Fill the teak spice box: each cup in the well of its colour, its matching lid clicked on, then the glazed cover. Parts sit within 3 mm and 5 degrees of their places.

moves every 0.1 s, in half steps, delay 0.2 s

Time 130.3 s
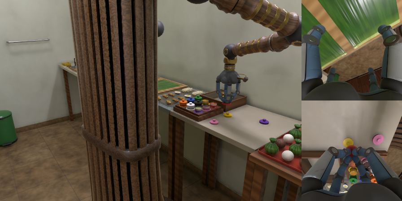C520 R608614584500600500401500516011t500484679i515500678m500514678r485501678e644513488 L460601741500600500571500430195t500610679i610500679m500390679r390500679e506515648

R452498548m500482489r519496489
R467504529
R485502513
hold
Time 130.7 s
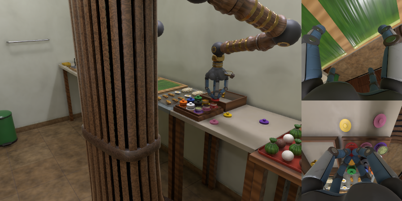C520 R595614597500600499401500516011t500484679i515500678m500514678r485500678e639516506 L460602741500600500571500430195t500610679i610500679m500390679r390500679e506515648

hold
hold
R500516498
R500530500
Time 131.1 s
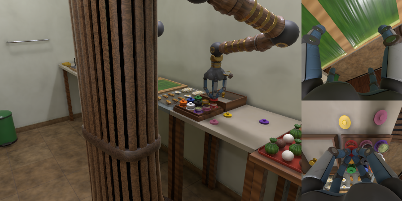C520 R595614598500600500401500516011t500483679i515500678m500514678r485500678e638516507 L460601741500600500571500430195t500610679i610500679m500390679r390500679e506515648

R500530500
R502522498
R502520496
R500520496
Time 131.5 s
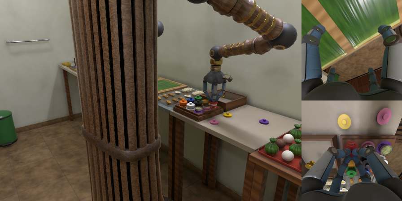C520 R595620598500600500401500516011t500483679i515500678m500514678r485500678e637519507 L460602741500600500571500430195t500610679i610500679m500390679r390500679e506515648

R500520496
R500526496i481500489m500481488r520500488
hold
hold
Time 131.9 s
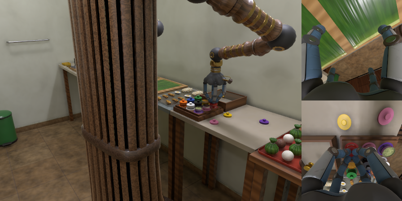C520 R595622598500600500401500516010t500484678i515500678m500514678r485501678e636520507 L460601740500600500571500430195t500610679i610500679m500390679r390500679e506515648

R500514496t500507497i490500495m500490495r510499495
R500506496t500499500i500499500m500499500r500499500
R500500496i501500500m500501500r499499500e502496504
R500494496t500498500i501500500m500501500r498499500
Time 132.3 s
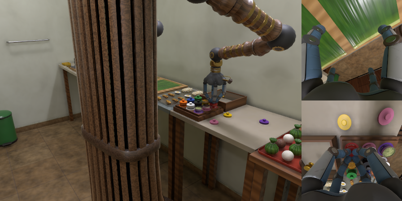C520 R595621598500600500401500516011t500484678i516500678m501515678r485501678e636521507 L460602741500600500571500430195t500610679i610500679m500390679r390500679e506515648

R498482496t500498500i502500500m500502500r498500500
R498470492t500498499i502500499m500502499r498500499
R495470474t500497500i504500500m500505500r495500500
R492478450t500497500i504500500m500505500
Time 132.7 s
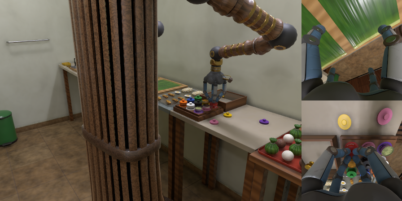C520 R595618598500600500401500516016t500481678i518500678m501517678r483501678e638518507 L460602741500600500571500430195t500610679i610500679m500390679r390500679e506515648

R487492426m500505501r496499501
R484506411i502500501e513502437
R482516403e511504433
R482522403m499501500r499500500
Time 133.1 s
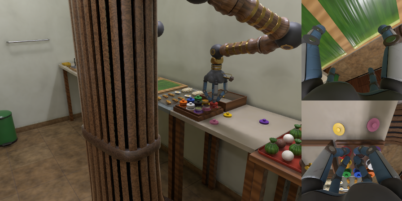C520 R592616583500600500401500516024t500478678i522500678m501522679r478500679e641518495 L460601741500600500571500430195t500610679i610500679m500390679r390500679e506515648

R482528409
R485530419
R489528440
R492524462
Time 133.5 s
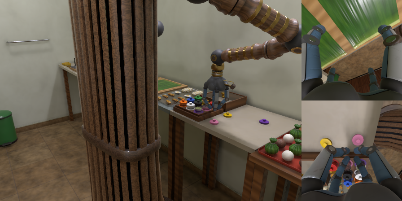C520 R589621566500600501401500516025t500478678i522500679m500522679r478500679e642520483 L460601741500600500571500430195t500610679i610500679m500390679r390500679e506515648

R495516480
hold
hold
hold
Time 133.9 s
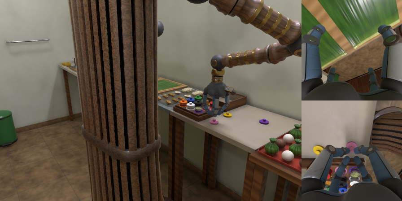C520 R587626559500600500401500516025t500478678i522500679m500523679r477500679e641522476 L460601741500600500571500430195t500610679i610500679m500390679r390500679e506515648

R500514498
R502530498
R502536498
R502532498
